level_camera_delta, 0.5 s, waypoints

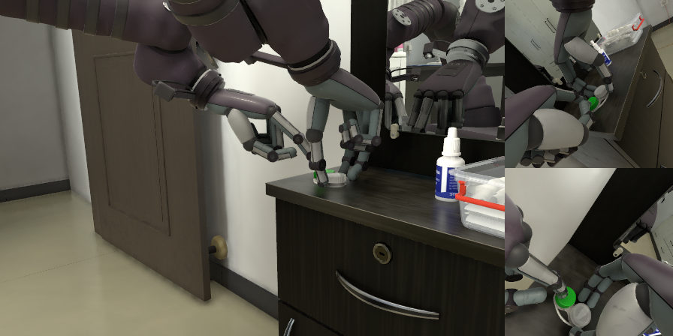R 110 148 624, 0 100 3, 80 -2 60, 34, tips 15 18 140, 24 66 141, 6 66 140, -9 33 67, -22 32 60. L 20 165 688, 27 96 -6, -95 27 16, 0, tips 35 -89 105, 30 -119 140, 5 -31 67, -9 -29 61, -21 -31 56. Camera 789, -1 21 98, 100 4 0

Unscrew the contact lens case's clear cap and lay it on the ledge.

R500501500500554501500t500500500i499500500m500500500r500500502l500500502 L493523501503500510500t500500500i496530506m500500501r500500500l500500500
